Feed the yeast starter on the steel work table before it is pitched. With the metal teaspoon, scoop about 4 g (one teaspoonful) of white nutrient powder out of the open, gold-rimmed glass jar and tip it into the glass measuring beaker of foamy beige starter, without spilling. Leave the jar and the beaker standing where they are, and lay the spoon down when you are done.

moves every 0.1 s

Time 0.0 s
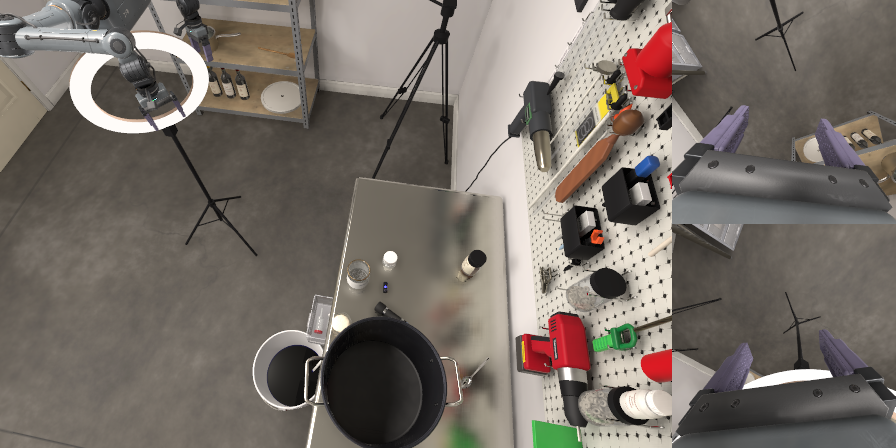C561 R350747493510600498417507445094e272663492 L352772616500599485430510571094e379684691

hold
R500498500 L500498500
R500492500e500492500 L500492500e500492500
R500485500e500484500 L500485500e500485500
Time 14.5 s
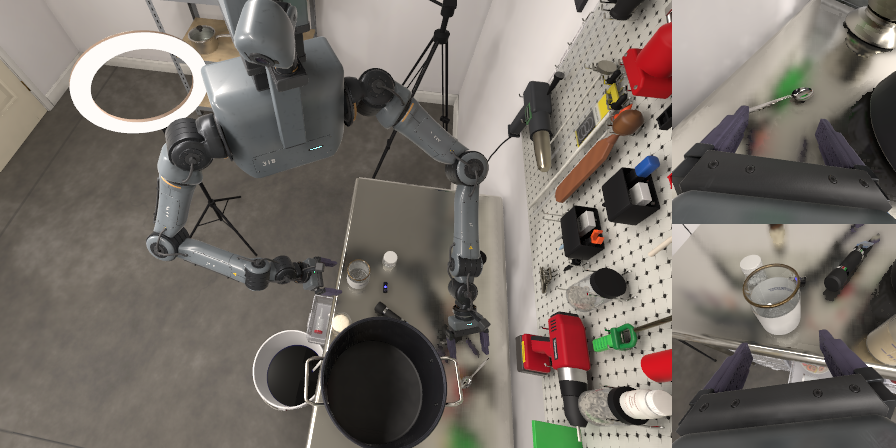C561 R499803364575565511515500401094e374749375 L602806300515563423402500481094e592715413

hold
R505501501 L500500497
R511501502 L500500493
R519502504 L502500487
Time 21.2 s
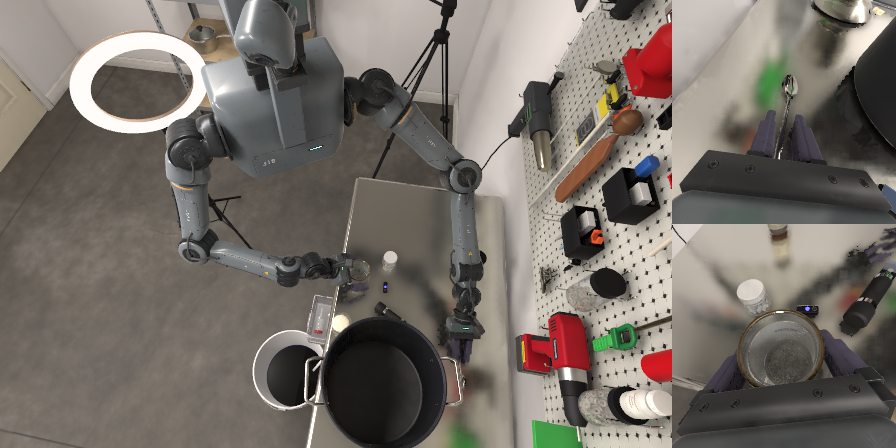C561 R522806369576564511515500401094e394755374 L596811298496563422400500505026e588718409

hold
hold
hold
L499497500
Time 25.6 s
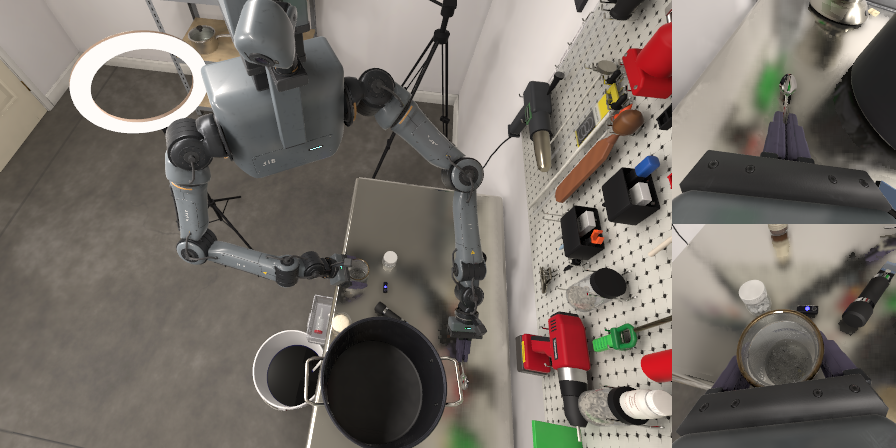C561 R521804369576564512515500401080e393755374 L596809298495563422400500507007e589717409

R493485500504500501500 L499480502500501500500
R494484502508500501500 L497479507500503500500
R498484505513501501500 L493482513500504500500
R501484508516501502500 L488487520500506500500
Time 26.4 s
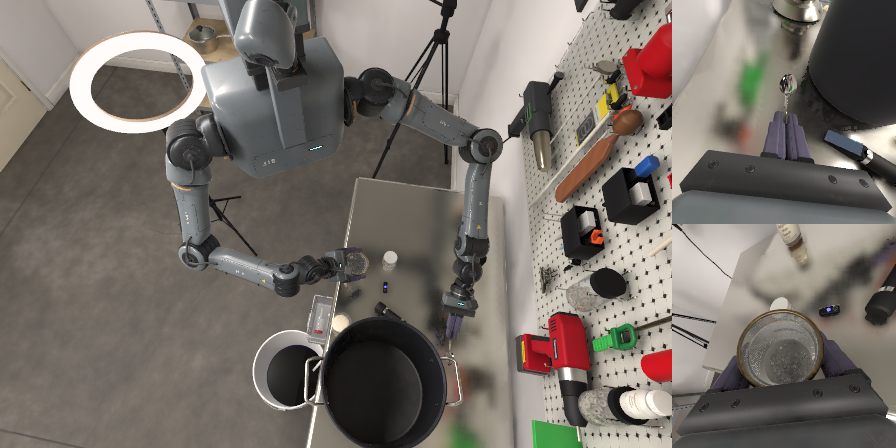C561 R520790374573558536512541410080e397753369 L586797315481562424403500525007e601706425

R502486508517501501500e510502500 L482494531500511500500e510486519
R502486509517500502500 L481494531500511501500
R503486508518501502500 L482493531500510501500
R503487507518501501500 L481493531500511500500
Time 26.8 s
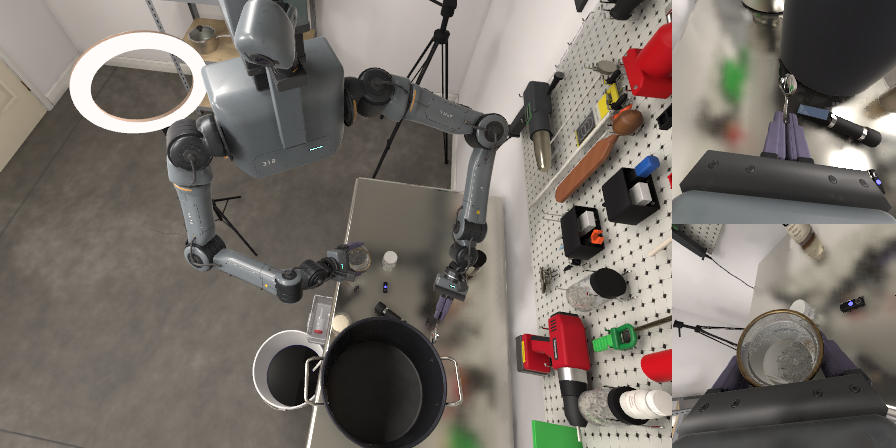C561 R520784378572548549509564424080e401754368 L578794329469562428408500540007e605700434

R502487508517500501500 L481494531500511500500
R502487508517500501500 L481494531500511500500
R502487507517501501500 L481493532500511500500
R503488508518501502500 L481493531500511500500
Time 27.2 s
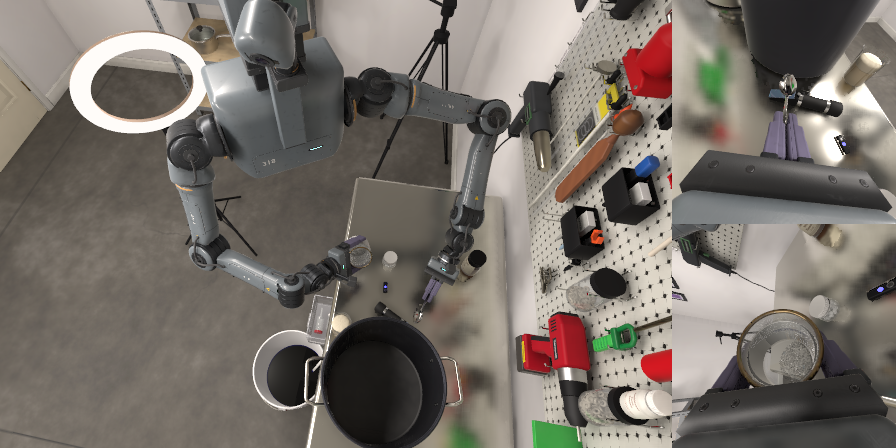C561 R521779381572535560507582443080e404754369 L569792343458563434416501555007e607696443

R503488508518501502500 L482493531501511500500
R502488508517501501500e502499499 L481493531501512501500
R502489508517501501500e501499499 L481493531500512501500
R502490507518501501500 L481493531500512500500
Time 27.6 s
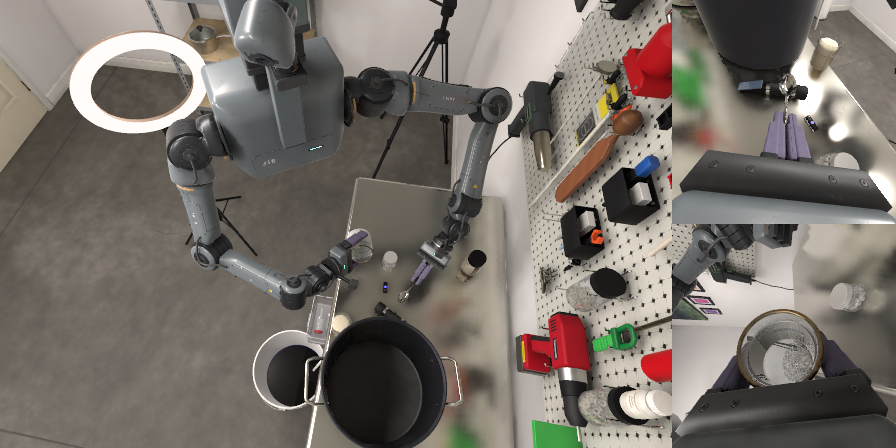C561 R522774384572520566504594467080e406755369 L561788357447563443427500569007e608692451

R503490508518501500500 L481493532500512500500
R503490508517501500500 L481492532500512500500
R502491507517500501500e503503506 L481492532500512500500
R502492506517500501500e501501502 L482493530500511500500
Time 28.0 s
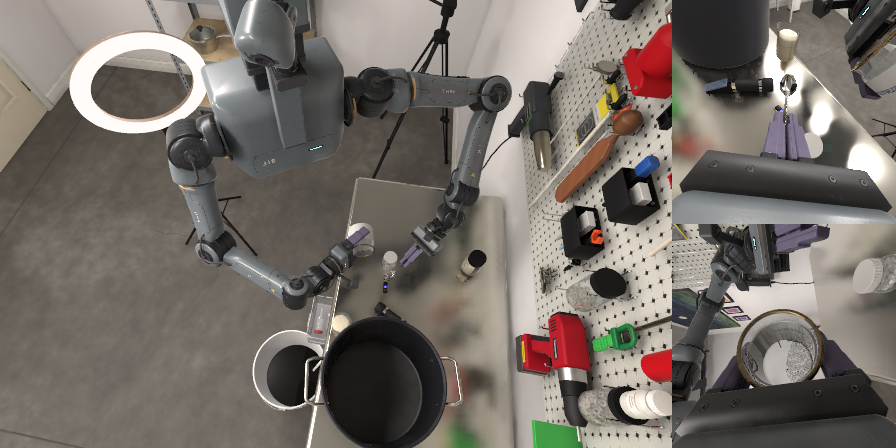C561 R523770388573502569503600493080e407756373 L553785371438563453440501580007e608689458

R502493505515501501500e501502505 L483494527500510501500
R501495504511501501500e501502507 L488495520500508501500
R501496503507500500500 L493497512500505500500
R501498501504500500500 L496498505501503500500
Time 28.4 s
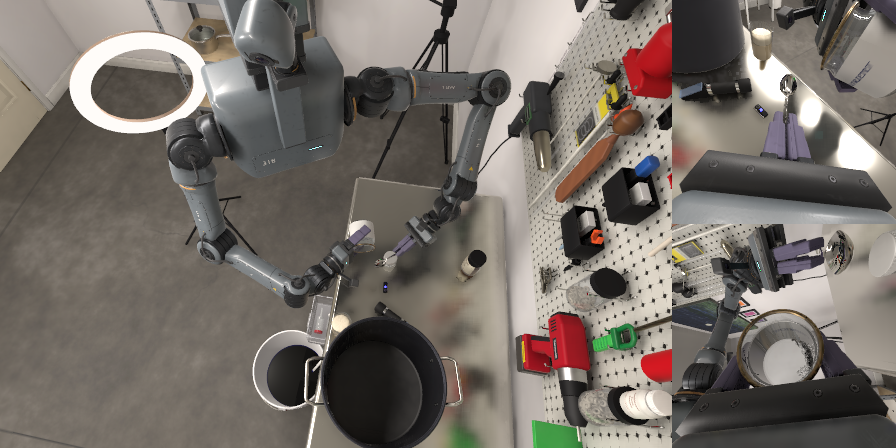C561 R524768389573493568502600508080e408757375 L548783379433563460449501586007e608687462

hold
hold
hold
hold
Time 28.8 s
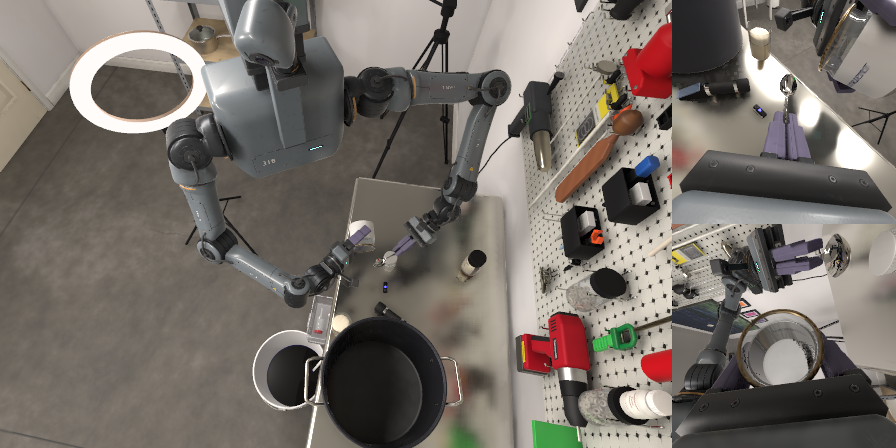C561 R524768390573492568502600509080e408757375 L548783379433563461449500586007e608687462

hold
hold
hold
L498500501
R500499499502500500500 L495500502
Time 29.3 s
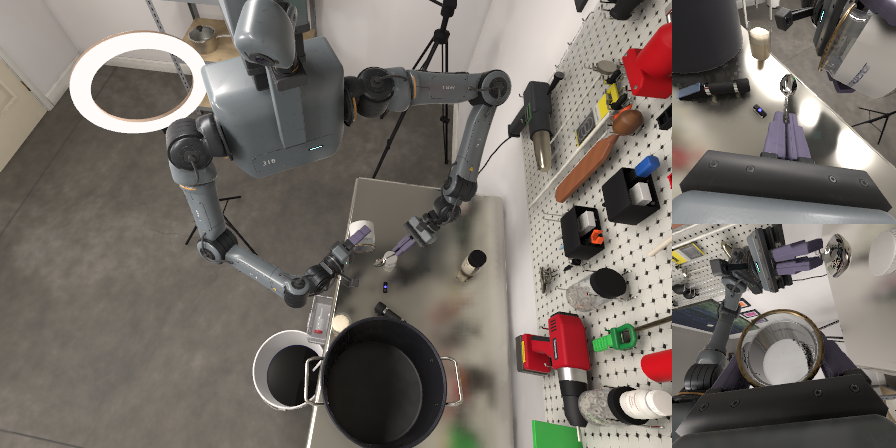C561 R524768390573492568502600509080e408757375 L548783379433563461449500586007e608687462

R500499498504500500500 L492499503
R500499498504500500500 L488498503
R501499498505500500500 L486498504
R501499498506500500500 L485498504
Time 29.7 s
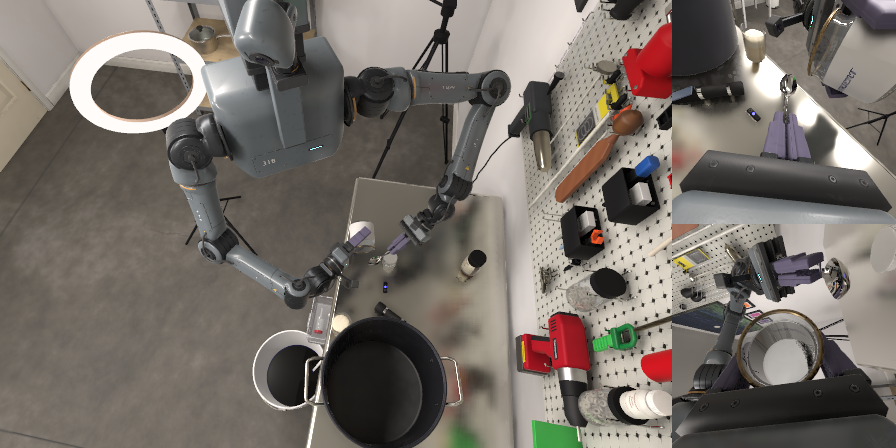C561 R524768389573488567502599515080e409757375 L543783380433563461449500586007e608687462

R500498498506500499500 L485498505
R500499498505500500500 L485498505
R500499498505500500500 L486498504499499500500
R500499498505500500500 L488498503
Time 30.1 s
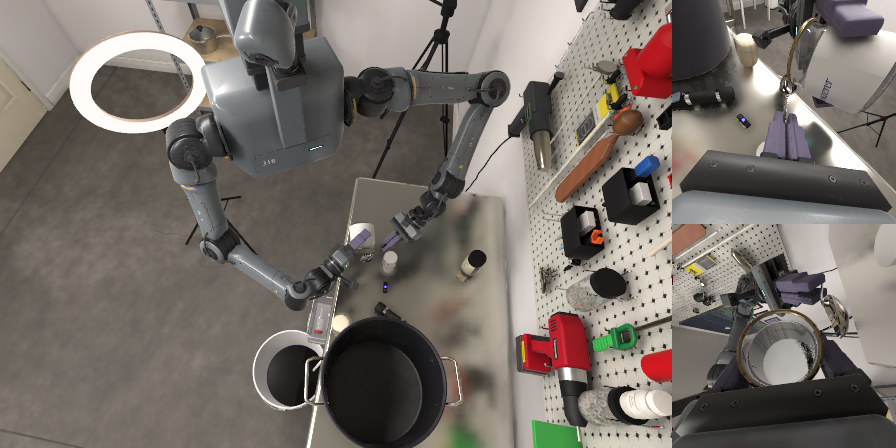C561 R524767388573483566502597523080e410757376 L536782382433563460449500586007e608688462

R500499498505500500500 L492499502500500500500
R500499498505500500500 L495499501
R501499498504500500500
R500499498504500500500e499500498 L499500501
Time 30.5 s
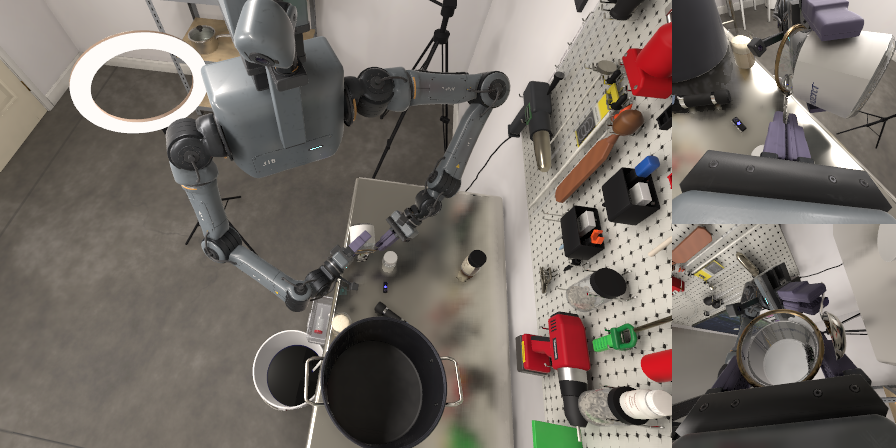C561 R524767387573478564502595530080e411757376 L534781383433563460449500586007e608688462

R500498498503500500500e497499496
R500498498503500500500e497499497 L500500500
R500499499503500501500e499499499
R500499499503500501500e500500501
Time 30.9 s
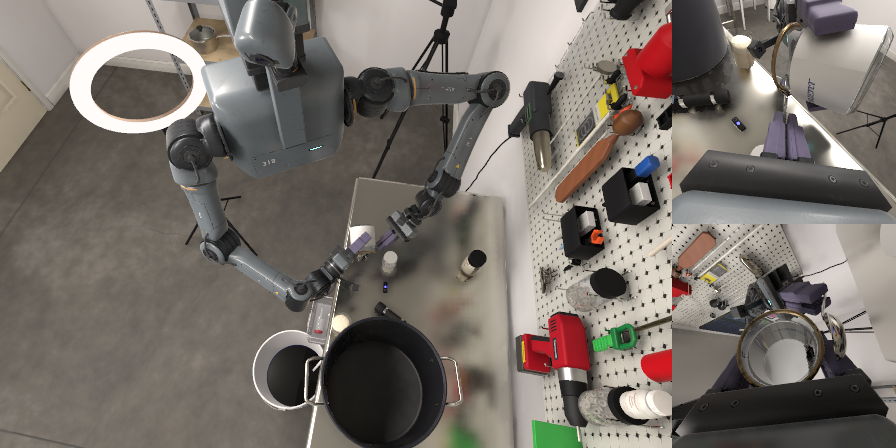C561 R524766386573475563501594535080e410757375 L534782383433563460449500586007e608688462

R500499499503500500500e501500501
R501499499503500500500
R501499499503500500500
R500499498503500500500
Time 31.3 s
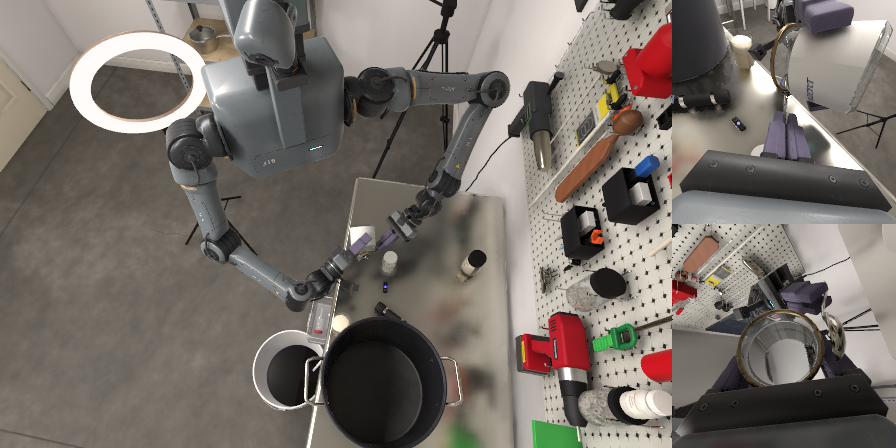C561 R524766386574473562501592538080e411757375 L534782383433563460449500586007e608688462

R500499498504500500500
R500499498504500500500
R500499499503500500500
R500498499503500500500
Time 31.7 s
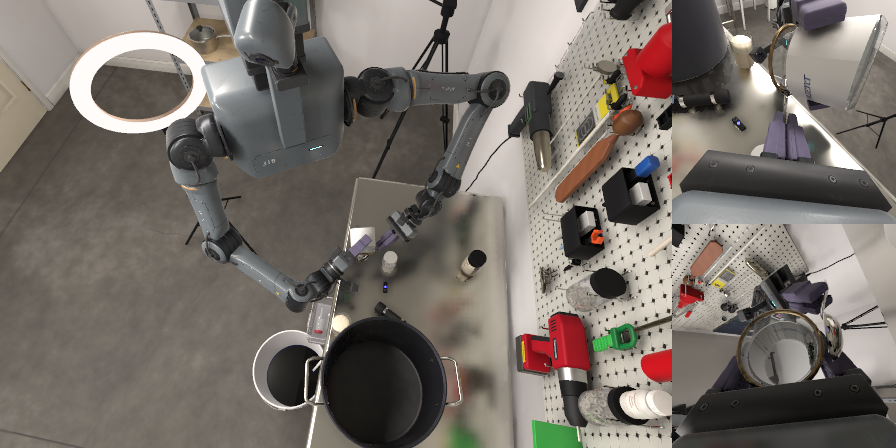C561 R524766385574470561501590544080e411757376 L534782383433563460449500586007e608688462

R500498498504500500500
R500499498504500500500
R500499498504500500500
R501498498504500500500
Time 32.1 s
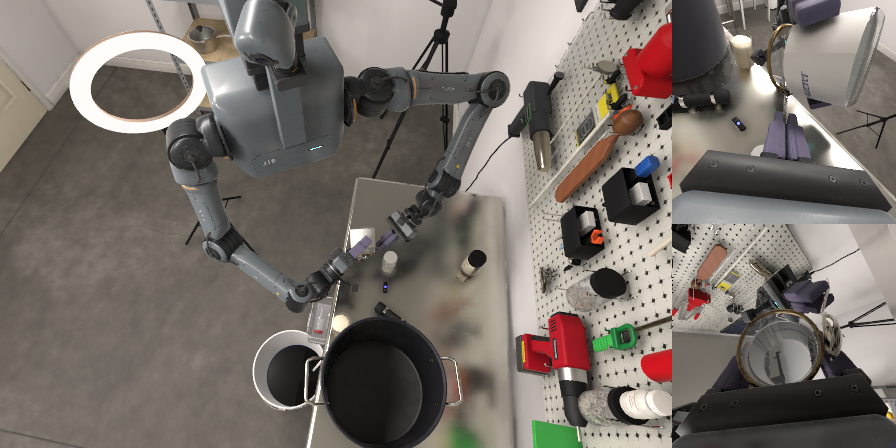C561 R524765384574466559501587549080e412757376 L534782383433563460449500586007e608688462

R501498498504500500500
R500499499503500500500
R500500499503500500500
R500500498503500500500
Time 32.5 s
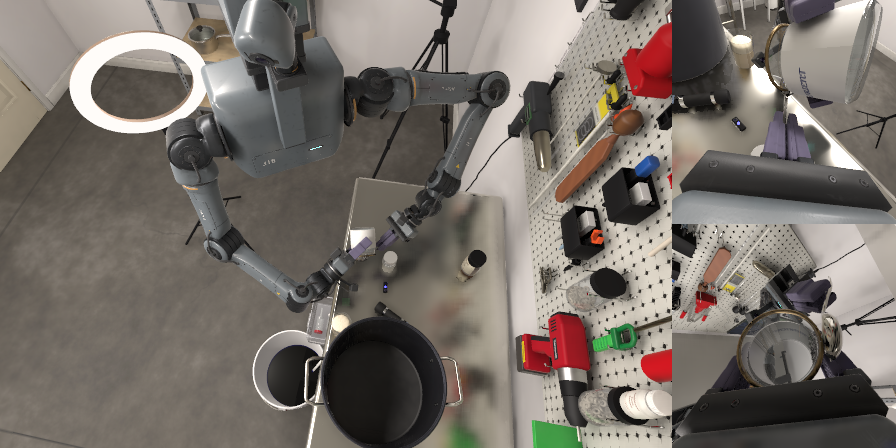C561 R524765383574463557501585553080e413758377 L534782383433563460449500586007e608688462

R500499498503500500500
R500499498503500501500
R500499498503500501500
R500499498503500500500
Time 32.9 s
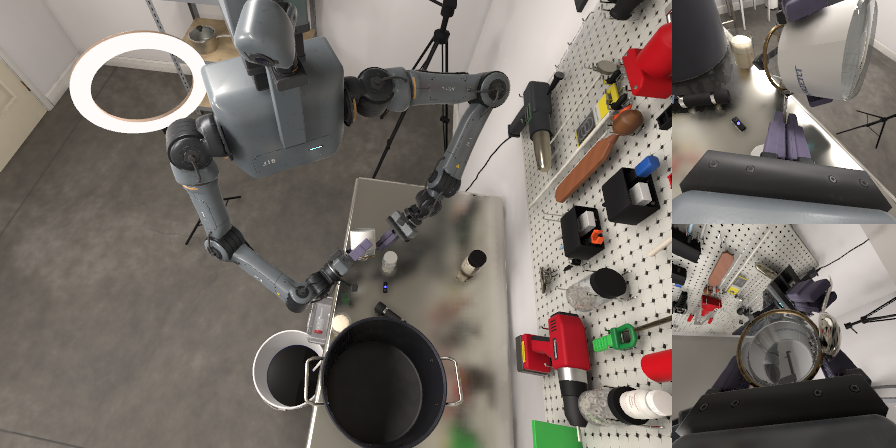C561 R524764382574461555500582557080e413758377 L534782383433563460449500586007e608688462

R501499498
R501499498502500500500
R500499498503500500500
R500499498503500500500
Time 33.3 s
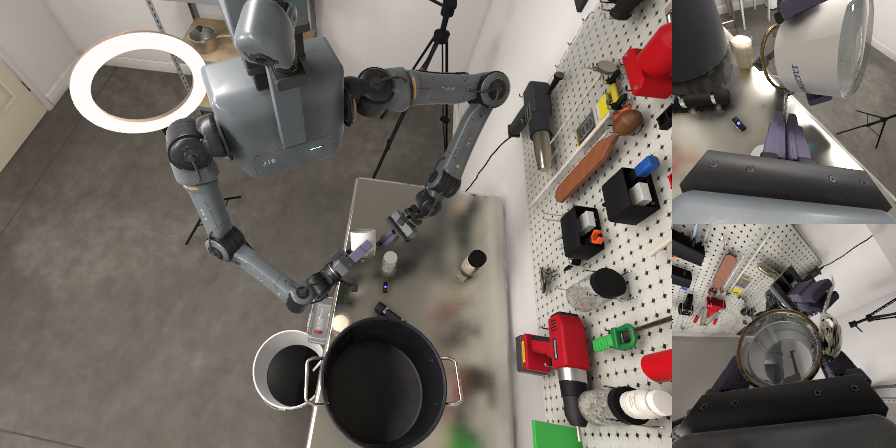C561 R524764382574460554500580560080e414758377 L534782383433563460449500586007e608688462

R500499498503500500500e497500498
R500499498503500500500e496499496
R500500499502500500500
R500500499502500500500
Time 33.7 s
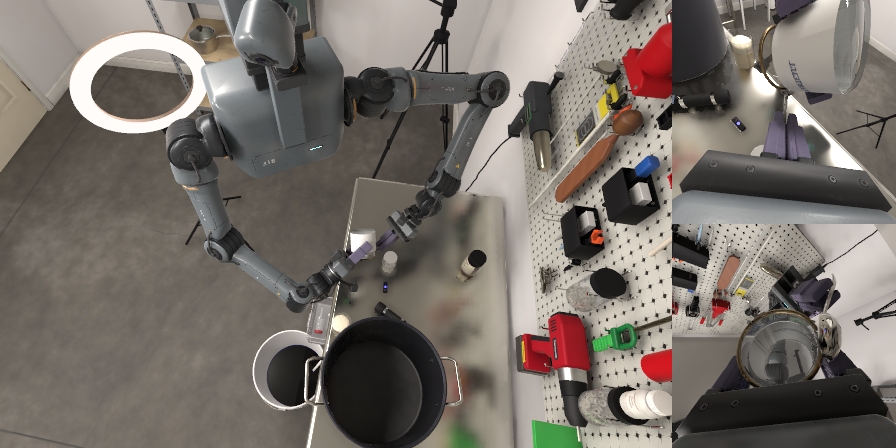C561 R524764381574457552500578563080e413757376 L534781383433563460449500586007e608688462

R500499498502500500500
R500499498502500500500
R500499498502500500500
R501499498503500500500
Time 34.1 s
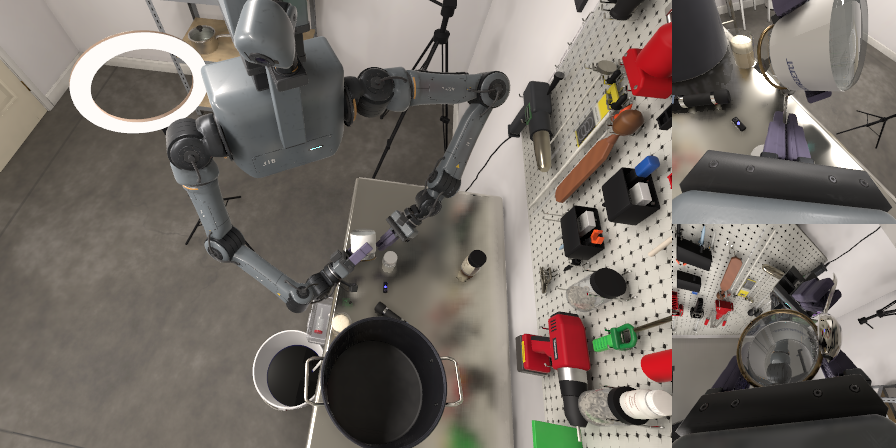C561 R524764380574456551500575566080e413758377 L534782383433563460449500586007e608688462

hold
R500500499502500500500
hold
hold
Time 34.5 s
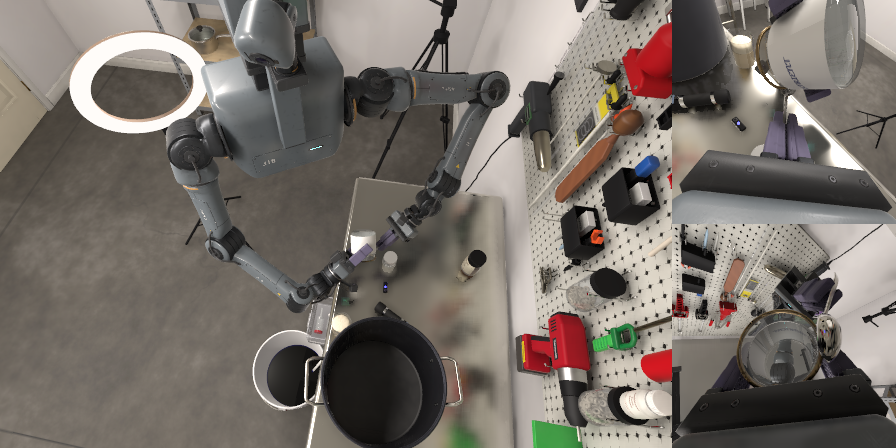C561 R524764380574454549500573568080e414758377 L534782383433563460449500586007e608688462

R500500501498500500500
R500500503496500500500
R500501505493500500500
R500502507490500500500
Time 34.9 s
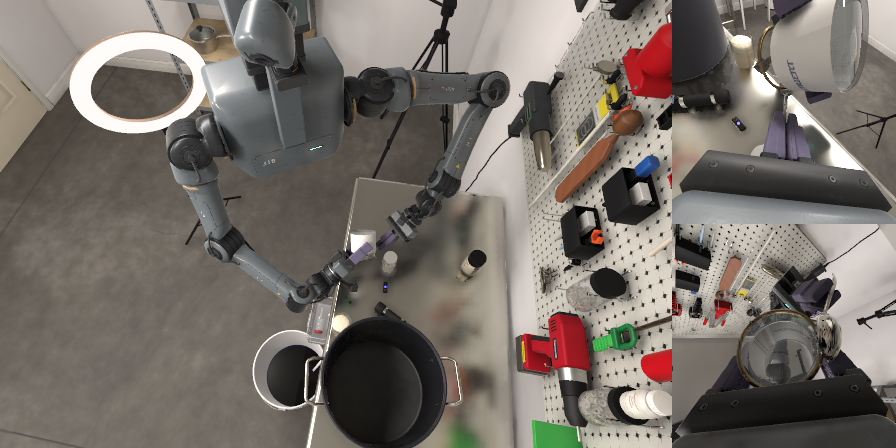C561 R524764381574457552500577563080e413757376 L534782383433563460449500586007e608688462

R500502508487500499500
R500503508486500499500
R500503508485500499500
R499504509484500500500
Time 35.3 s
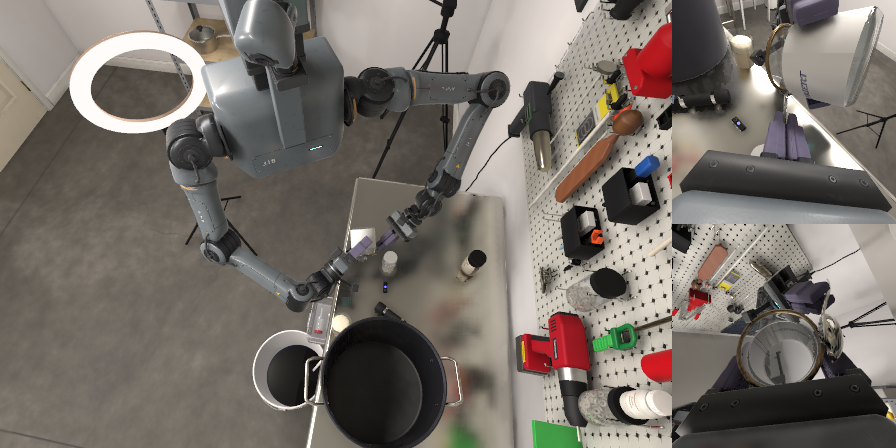C561 R524765384573468560501589546080e410757374 L534782383433563460449500586007e608688462

R499504509483500500500 L503500499
R500504507482500499500 L507501498
R500503506483500499500 L512501496
R500502506485500499500 L515501495
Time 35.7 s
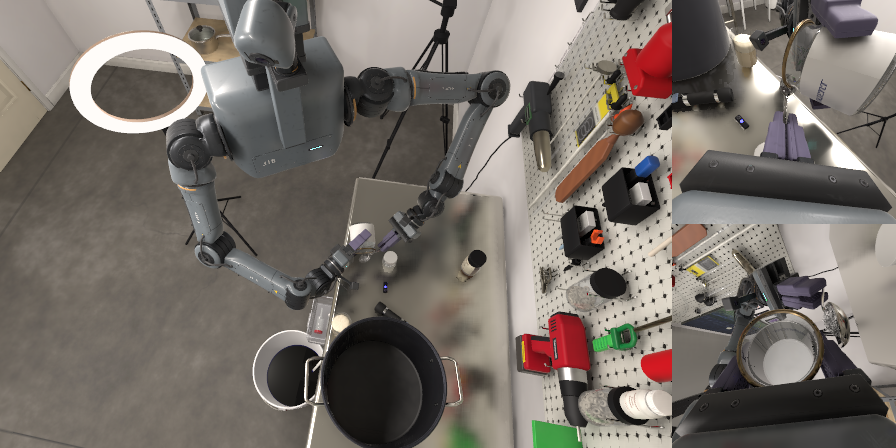C561 R524767388573484566502598521080e407755371 L537782382433563460449500586007e608688462

R499502505489500500500 L517502495
R500501503493500500500 L518502494
R500500501 L517502494
L515501495
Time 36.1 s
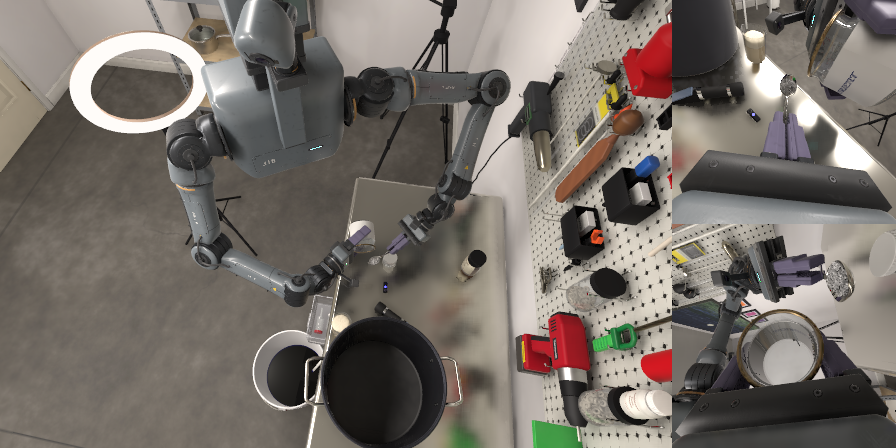C561 R524768389573492568503600509080e405755370 L543783380433563460449500586007e608688462

R500500500500500500500 L511501496
L508501498
hold
L501500500
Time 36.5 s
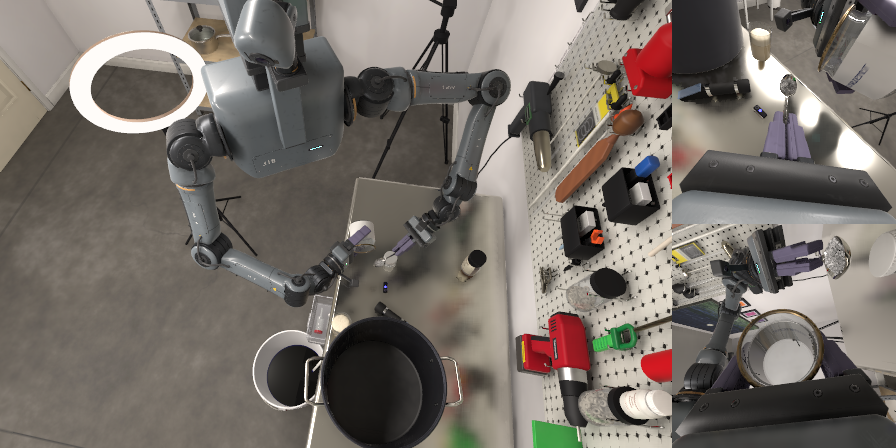C561 R524768389573492568503600509080e405755370 L548783378433563460449500586007e608687462

hold
hold
hold
L501500500
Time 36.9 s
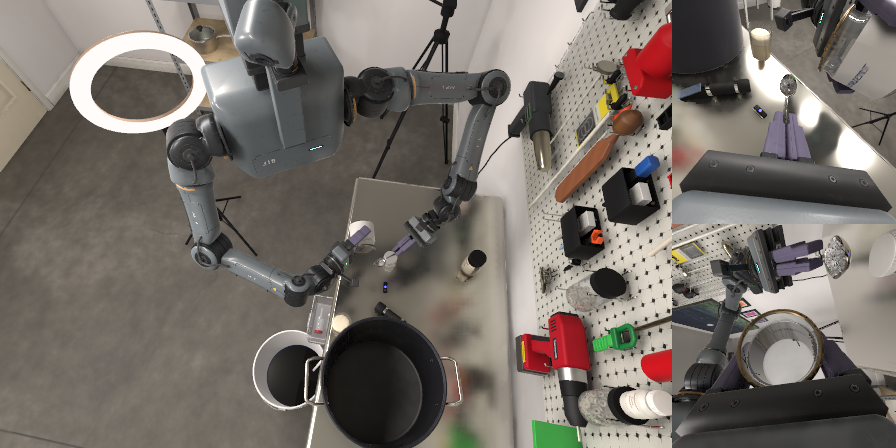C561 R524768389573492568503600509080e405755370 L548783378433563460449500586007e608687462

R500501499497500499500 L503499500
R499502498494500499500 L507497500
R498504496490500500500 L513496500
R498507494487500500500 L516495500
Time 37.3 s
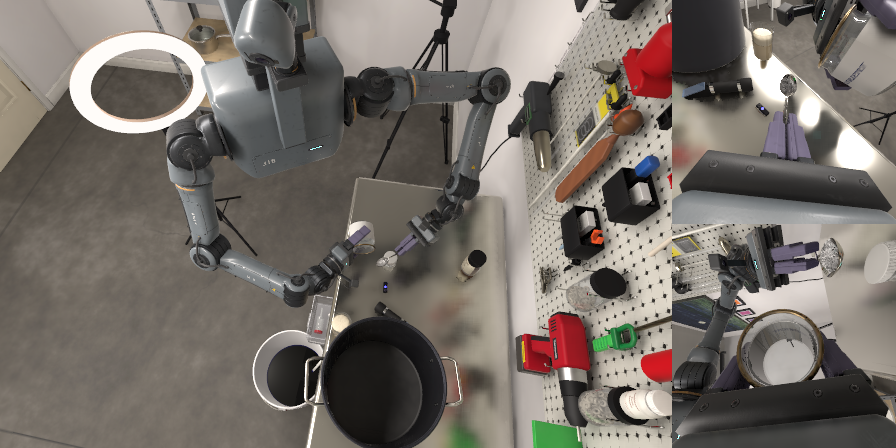C561 R524769388573498568503600500080e404754368 L551782379433563460449500586007e608687463

R498507493484499499500 L513495500
R498508493483499499500 L509496500
R497509492482499499500 L505498500
R497509493482499499500e496496493
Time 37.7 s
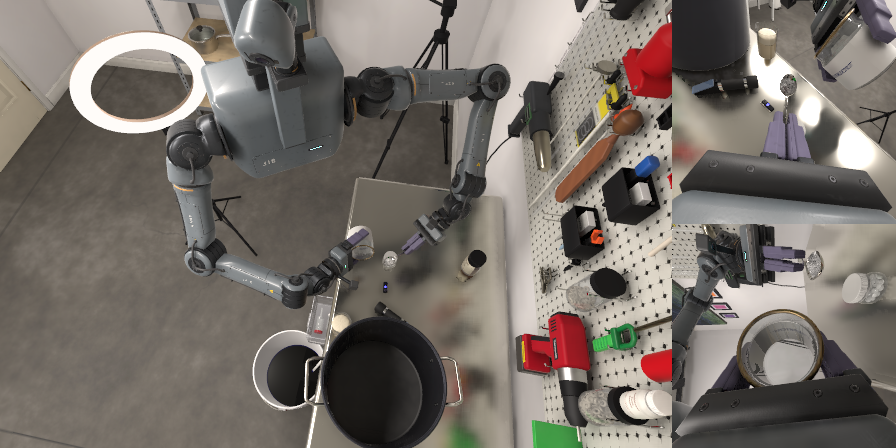C561 R523772386573512568505597478080e403751363 L555780379433563460449500586007e607686465

R498510492483500499500
R498511492483500499500
R497511492482499499500
R498511492482499499500
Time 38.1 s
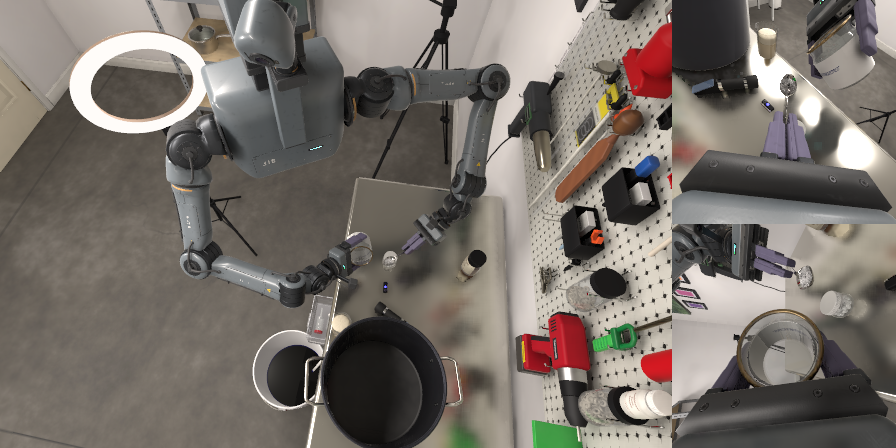C561 R522777382572530562507586449080e400749360 L555780379433563460449500586007e607686465

R498512493483499499500
R498512492483499499500
R497513492482500499500
R497513492483500498500
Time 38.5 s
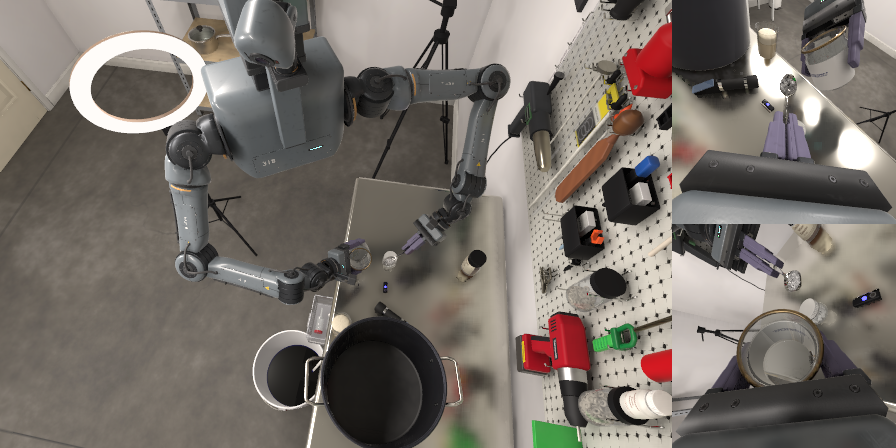C561 R521783378572545552509569428080e398747358 L555780379433563460449500586007e607686465

R497513493483499498500
R498513492482499499500
R498513491482500499500
R498513492483499498500
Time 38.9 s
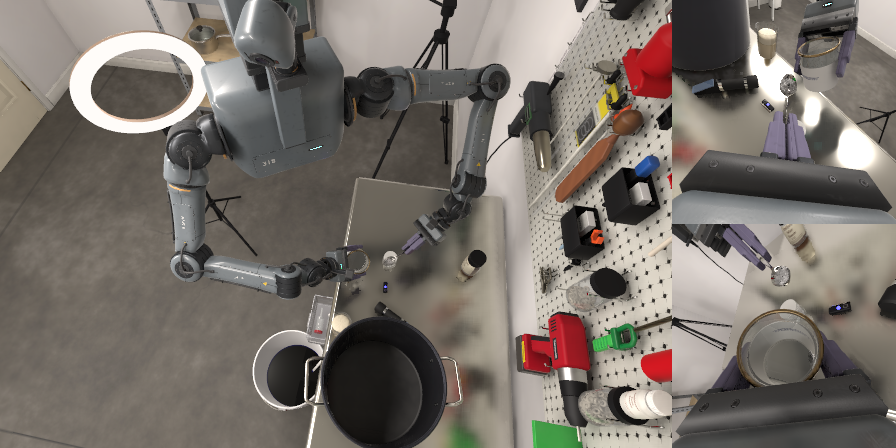C561 R520789375573556539511547413080e395747357 L555780379433563460449500586007e607686465

R498514492483499498500
R498514492483500498500
R498514492482500498500
R498515492482499498500
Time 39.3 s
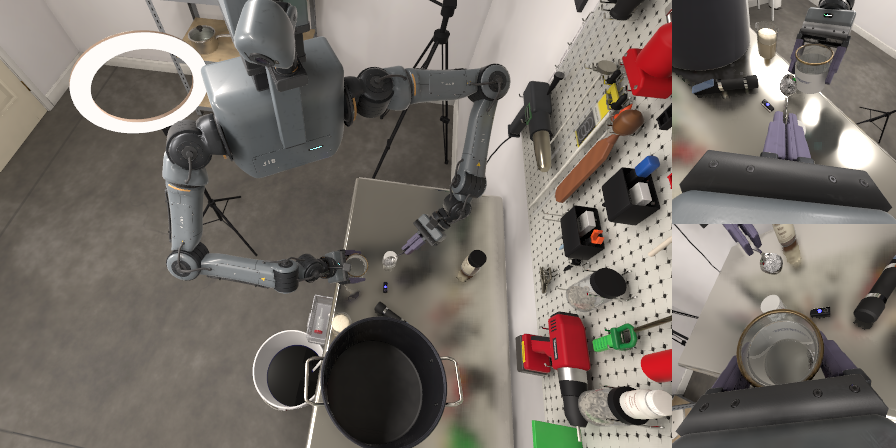C561 R519794372574561527513526404080e392747359 L555780379433563460449500586007e607686465

R500515492484499499500
R501514494487500499500
R505513497491500499500
R507512499495500499500
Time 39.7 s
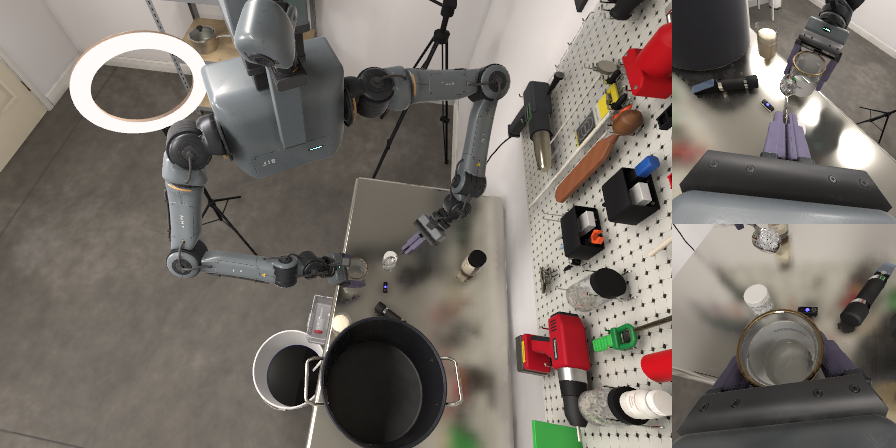C561 R519801369575564513515503401080e391748361 L555780379433563460449500586007e607686465

R507509500
R504507500499500500500
R502505500
hold
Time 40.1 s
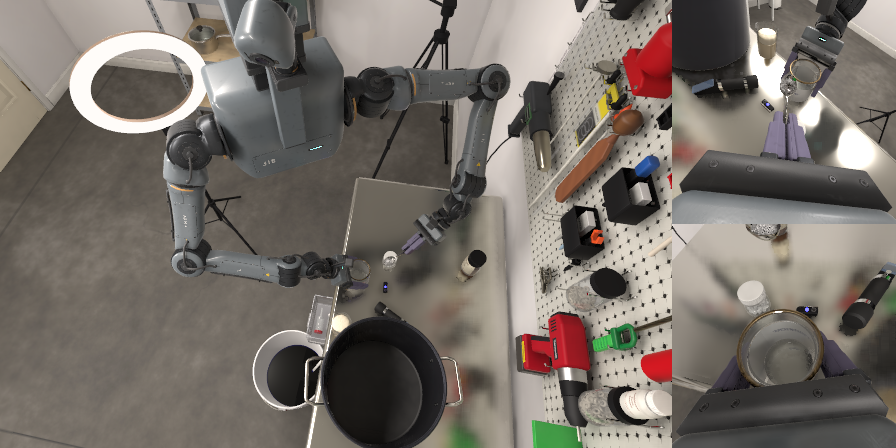C561 R522805369576564511515500401080e394749362 L555780379433563460449500586007e607686465

R500501500
hold
hold
hold
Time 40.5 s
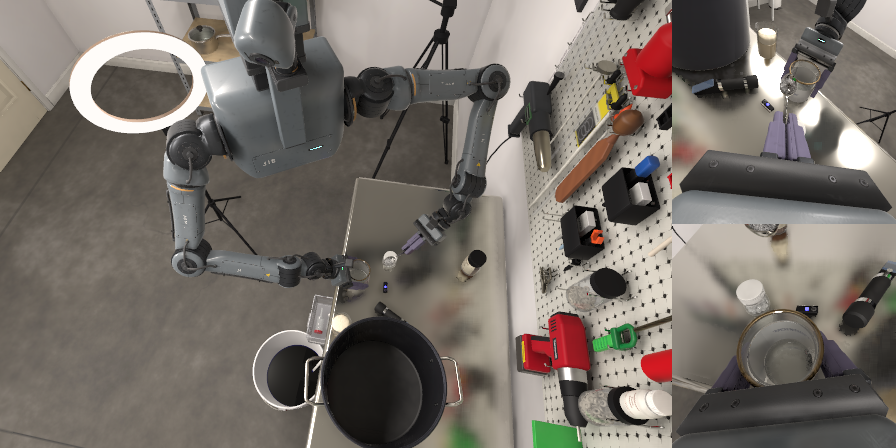C561 R522806369576564511515500401080e394749362 L555780379433563460449500586007e607686465

hold
hold
R500500500500500500514
hold
hold
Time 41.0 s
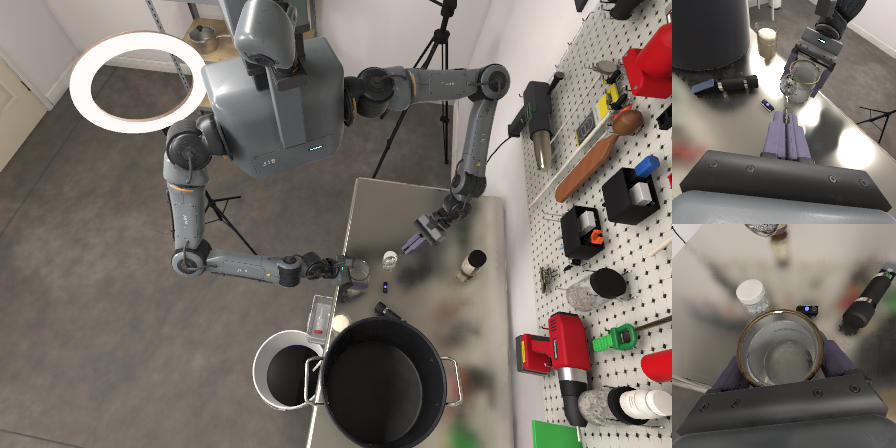C561 R522806369576564511515500401080e394749362 L555780379433563460449500586007e607686465

hold
hold
hold
R499500500 L499500499
R494499499 L494500497500498500500
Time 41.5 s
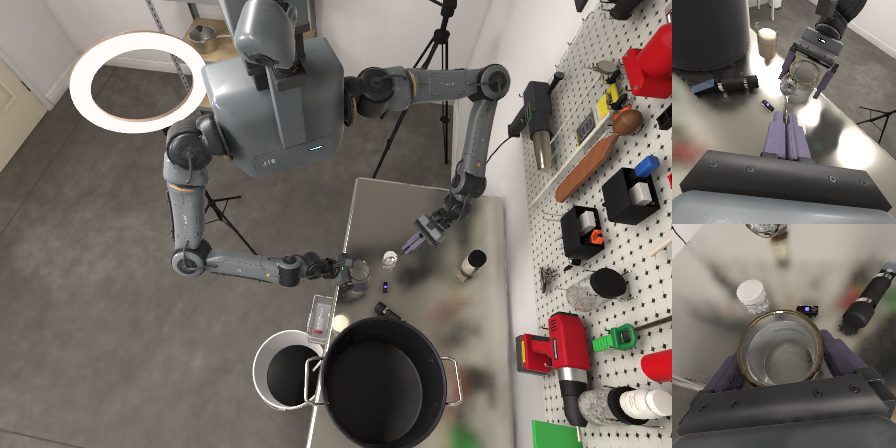C561 R522805369576564511515500401094e393749362 L555780378434563460448500586007e607686465

R487498498 L487500493500496501500
R476495497e477495502 L478500488500493501500e502502490
R468490496 L471500483500491500500
R463483495 L466500479500489500500
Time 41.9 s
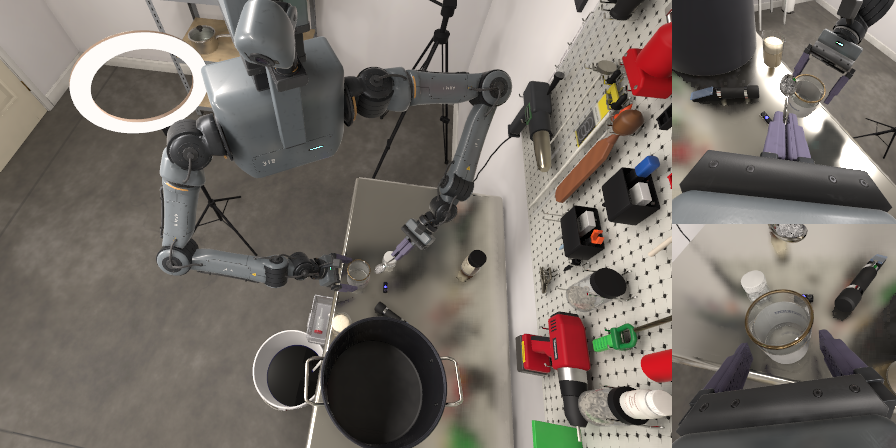C561 R512803368576565511515500401094e384747362 L546780373437563454441500581007e608687461

R463476495 L465501478500489500500
R469471499 L466500476500489500500
R477470503 L467500475500489500500
R488475504 L468500473500489500500
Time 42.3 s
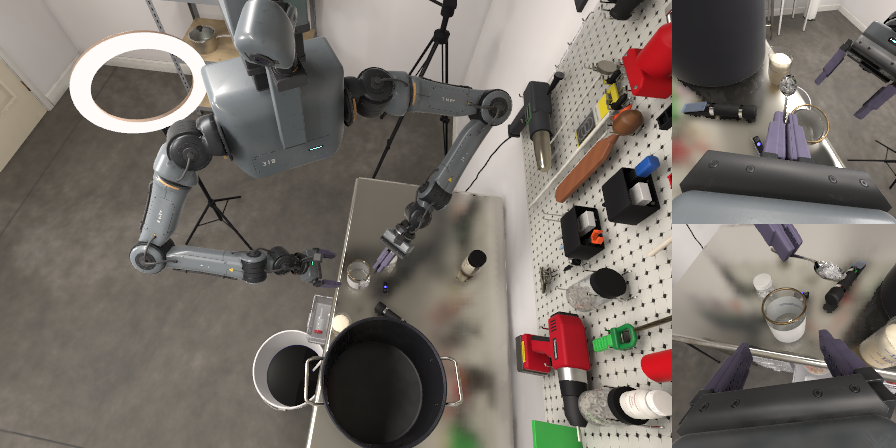C561 R499791367576564511515500401094e370739361 L531781363446563444428500570007e608693450

R495483503 L470500472500489500500
R499492502 L473500473500489500500
L475500476500491500500
L482500482500494500500e492510473
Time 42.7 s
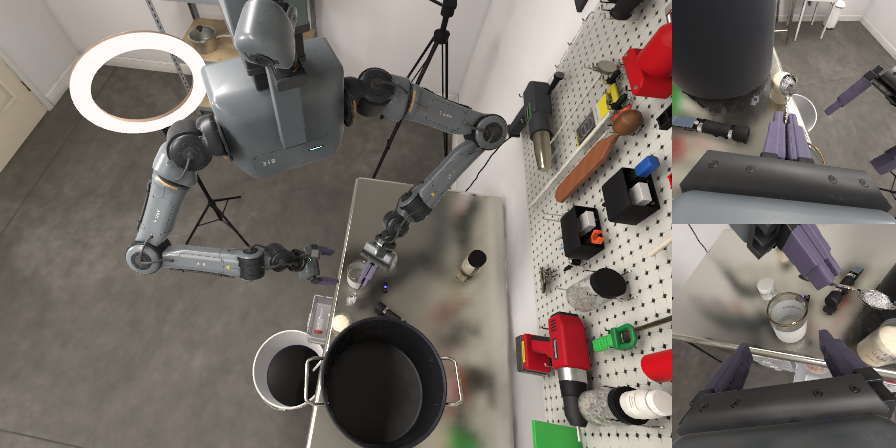C561 R497787368576565511515500401094e368737360 L518781350456563436418499557007e605701435

L489499488500496500500
hold
L499500500500499500500
L500500500
